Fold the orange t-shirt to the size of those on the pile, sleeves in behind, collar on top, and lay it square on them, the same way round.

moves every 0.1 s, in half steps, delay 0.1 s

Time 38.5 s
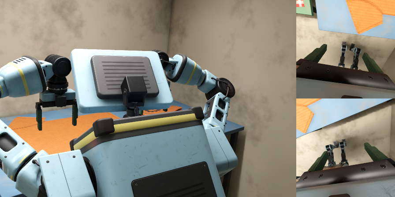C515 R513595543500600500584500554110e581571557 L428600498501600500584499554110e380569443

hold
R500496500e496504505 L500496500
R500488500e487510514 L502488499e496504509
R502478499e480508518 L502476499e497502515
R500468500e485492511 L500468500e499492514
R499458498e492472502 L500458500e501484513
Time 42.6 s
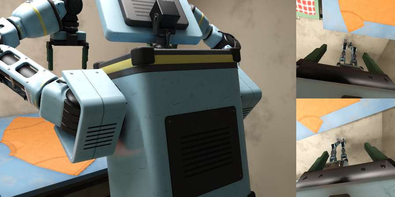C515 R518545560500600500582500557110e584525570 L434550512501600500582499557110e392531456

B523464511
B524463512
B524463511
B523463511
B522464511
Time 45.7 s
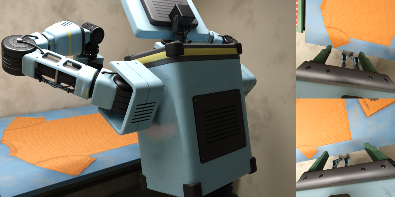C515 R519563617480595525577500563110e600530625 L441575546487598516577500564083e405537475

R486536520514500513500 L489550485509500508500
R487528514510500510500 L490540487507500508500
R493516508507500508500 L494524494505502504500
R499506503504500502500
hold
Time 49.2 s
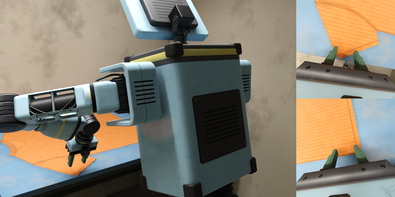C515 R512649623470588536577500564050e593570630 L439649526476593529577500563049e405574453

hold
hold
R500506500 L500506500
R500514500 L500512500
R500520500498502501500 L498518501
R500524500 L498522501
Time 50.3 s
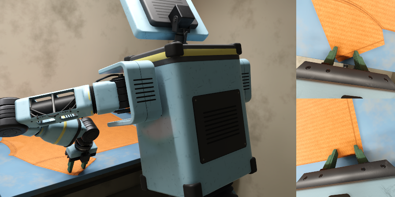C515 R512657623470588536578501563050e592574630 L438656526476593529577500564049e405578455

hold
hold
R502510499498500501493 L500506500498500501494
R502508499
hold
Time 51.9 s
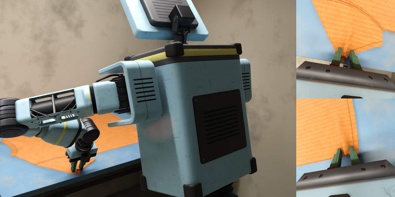C515 R512657623470588536578500563024e591575630 L439657526476593529577500564024e406578455

R502506499500498500494 L497506499499500498494
hold
R502506499497500499500 L496504498498500501500
R502506499497500499494 L499504498498500501493
L499506498
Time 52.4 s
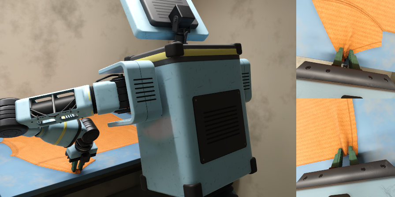C515 R512657623470588536577501563013e592575630 L439657526477593529577499563012e406578455

hold
hold
R500506500499500498495 L499506498498500501496
hold
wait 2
R502506499500500500495 L498506497497500499495
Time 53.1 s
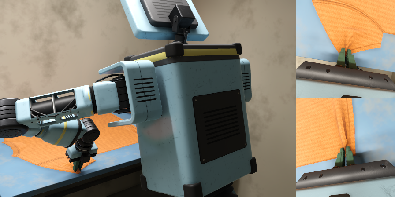C515 R512657623470588536577501564006e592575630 L439657526476593529577500563006e406578455

hold
hold
hold
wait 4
R502500499496502498500 L497492499
R502492499494500494500 L497480499497498499500e497484502
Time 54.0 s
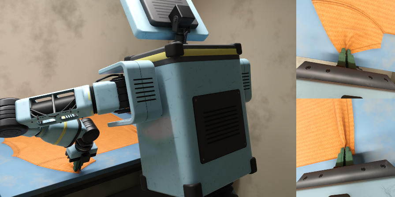C515 R512657623470588536577501563003e592575630 L439656526477593529577500563004e406578455

R498486501494500494500 L497470502
R498486501494500494500 L496464505496500498500
R499486503493500492500 L494462506
R497482506492500493500 L492458509496500498500
R495480507491500492500 L489454513495500496500
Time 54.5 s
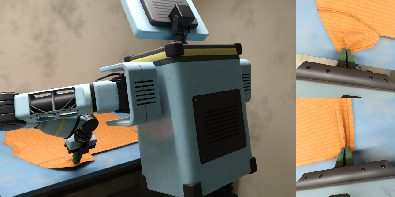C515 R512653624474592531577500564003e591571630 L437648527478594527577500564004e405573455

R493480508491500492500 L485452518495500496500
R492478509491500492500 L480450525494500497500
R491478512490500490500 L476450530493500495500e493466520
R488478516488500491500 L470450536489500493500
R487480517488500491500 L466452541489498493500
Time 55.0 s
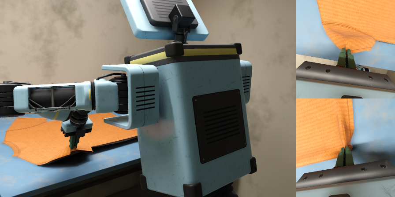C515 R509647627483596521577500563003e588565631 L431633535483597520577500563004e403564458

R484480521488500491500 L463454547489498493500
R482482522489500488500 L458456552489500493500
R482482524489500488500e469482502 L456462556490500490500
R479484524488500491500 L455468558490500490500
R480488525488500491500 L452472560489500493500
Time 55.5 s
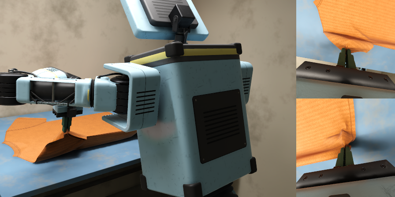C515 R505642632491599511577500563003e582562632 L422622547491599511577500564004e402559467

R478490526490500490500 L452478560489500493500e506484566
R478492526490500490500 L452486560489500493500
R479494524488500491500 L452490558490500494500
R481498523489500493500 L456496556492500493500
R481500523491500492500 L457500553492498493500
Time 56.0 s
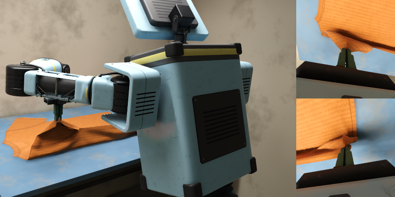C515 R499640639500600498577501563003e571562631 L408617565500600500577500563004e405557488

R482502522493500492500 L461504548493498495500
R486502520493500492500 L463506544494500497500
R487502517493500495500 L467508540494500497500
R487504514493500495500 L472510535494500497500
R491504512494500494500 L476510530494500497500
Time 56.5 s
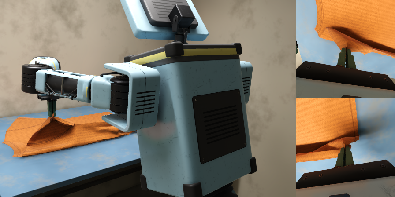C515 R495640644506599491577501563003e563564630 L399619575505600494577500564004e409559501

R492502509 L481508523496500498500
R496502505499500498500 L489504513
hold
hold
R500500500
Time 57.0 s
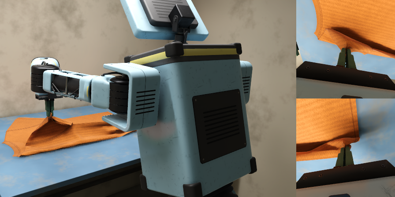C515 R494641646508599489577500563003e559565628 L396620579507599492577500563004e414560510

hold
hold
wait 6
R502496499 L505488493
R503492498 L511474487e489480485
R504490495 L513466483e488476479
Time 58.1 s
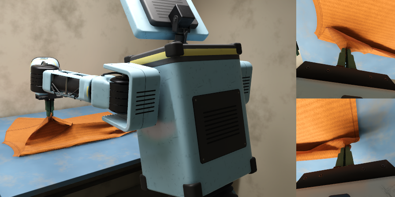C515 R494640646508599489578500563003e559565629 L397618578506599492577500563004e412558508

R504490495 L514468480e487480477
R506492494 L515470478499500498500
R506494494 L516472477
R507494492 L519472477
R508496491 L520476475
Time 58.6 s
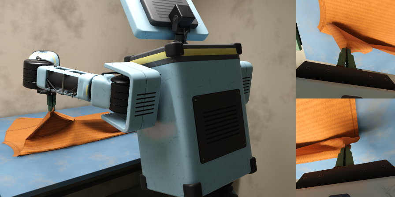C515 R495638644508599489578500563003e561563629 L400611573507599492577500563004e410555502

R510496490 L519482473
R509500488 L521490472
R513504486499500498500 L522498471
R515508482 L525506467
R518514478 L527516466
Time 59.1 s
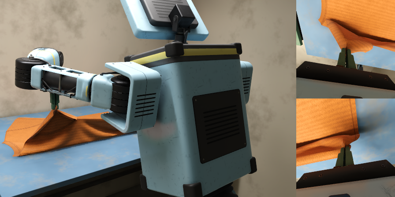C515 R497638641509599489577500563003e564563630 L406607566507599492577500563004e406553494

R518520478 L525526467e491504468
R515524482 L520532475
R509522488 L512536484
R504522495497500499500 L502544496
R500520500 L494550506
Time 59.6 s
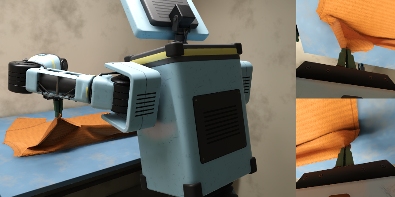C515 R501643636509599489577500563003e568565630 L412614559507599492577500563004e404555487

R498518504499500498500 L490554515
R495514507498500497500 L485556518
R494514506 L483552519
R494512506496500498500 L484546521
R495512507496500498500 L482540522500500500500
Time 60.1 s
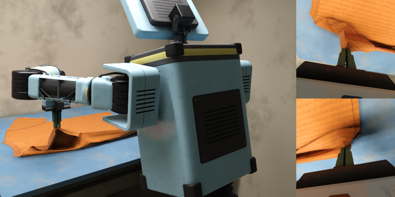C515 R501647637511599486577500563003e565568630 L409628562507599491577500563004e406562491

R493510508495500496500 L482536524497500499500
R490508510495500496500 L478530526e514510536
R489508513495500496500e473502493 L478528529
R489508513495500496500 L478524529500500500500
R489504513 L479522528499500498500
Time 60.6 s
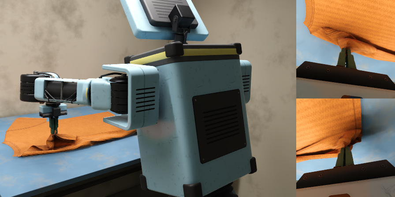C515 R498650640514597482577500563003e558570627 L403638570508599490577500564004e410568502

R491504512496500498500 L479518528
R491504512 L478516526498500501500
R490504510498500497500 L480516525498500501500
R491502508498500497500 L482512522
R494502506 L489506513500500500500
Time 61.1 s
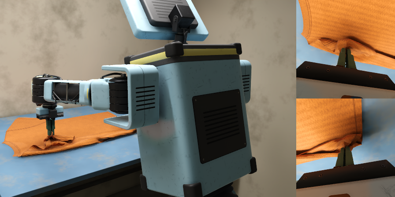C515 R496651643517596479577500563003e553572625 L398642576509599489577500564004e415571511

hold
hold
hold
hold
hold
hold
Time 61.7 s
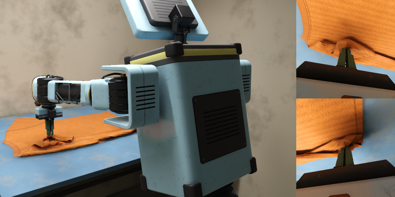C515 R495651644517596478578500563003e551572625 L397643578509599489577500564004e417572513

hold
R502500499 L502500499
R503500498 L502500496 B502500500
R505500497 L502500496 B503500500
R504500495 L504500495 B504500500
R505500493 L506502494 B505500500
R507498492 L508500491 B506500500
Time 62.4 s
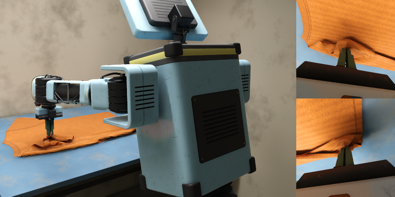C515 R495651644517596479578500563003e552572627 L397643578509599489577500564004e415571513

R508500491 L507500489 B506500500
R510500490 L509500488 B507501500
R511500487 L511500487 B509501499
R512500484 L513500486 B510500499
R513502486 L514502485 B510500500
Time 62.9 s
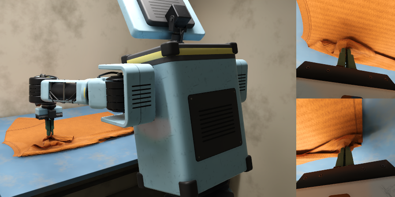C515 R495651643517596479578500563003e553571631 L397643578509599489577500563004e409571511

R514500485 L516500484 B511500500
R515498482 L517500481e488490479 B512500500
R517500481 L514500480 B513501500
R519502480 L516500479 B513501500
R518500478 L518500478 B514500499
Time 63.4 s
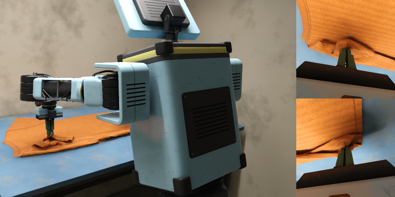C515 R495651644517596479578500563003e555570638 L397643578509599489577500563004e401570510

R518500478 L519500477 B515500499
R520500479 L521500476 B515501500
R519500477 L521502476 B516501500
R520500475499498498500 L520500475 B516500500
R523500475 L520500475 B516500500
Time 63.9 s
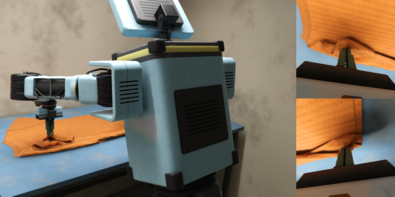C515 R495651644517596479578500563003e555569646 L397643578509599489577500563004e393569510

R524500477 L523500475 B517500500
R522500474 L522500474 B517501499
R520500475 L520500475499498498500 B517501499
R522500474 L521500472e493492476 B517501499
R523500475 L523500473 B518500500
